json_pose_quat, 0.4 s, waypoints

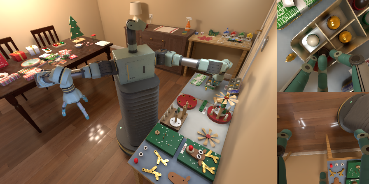R 304 -418 284, 0 0 -100, 0 100 0, 142, tips 0 -82 147, 71 41 147, -71 41 147. L 170 709 32, -16 2 -99, -46 88 9, 22, tips 0 26 148, 10 -17 155, 11 6 126. Base. Camera 927 -237 849, -74 21 -64, 32 95 -6
{"right": {"position": [0.304, -0.418, 0.284], "rotation": [0.001, 0.000, -1.000, 0.000], "gripper": 0.142, "thumb": [0.000, -0.082, 0.147], "index": [0.071, 0.041, 0.147], "middle": [-0.071, 0.041, 0.147]}, "left": {"position": [0.170, 0.709, 0.032], "rotation": [0.073, 0.240, -0.968, -0.028], "gripper": 0.022, "thumb": [0.000, 0.026, 0.148], "index": [0.010, -0.017, 0.155], "middle": [0.011, 0.006, 0.126]}, "base": [0.000, 0.000, 0.000]}

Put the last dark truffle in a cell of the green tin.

{"left": {"position": [0.169, 0.710, 0.066], "rotation": [0.071, 0.245, -0.967, -0.029], "gripper": 0.021, "index": [0.010, -0.016, 0.155], "middle": [0.010, 0.005, 0.127]}}
